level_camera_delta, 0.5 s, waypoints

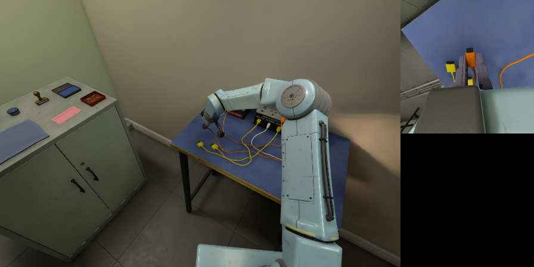R 22 610 649, -27 92 28, 72 0 69, 14. Base. Camera 678, 0 71 70, 100 0 0

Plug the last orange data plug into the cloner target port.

R597472513500560500486 B500500500
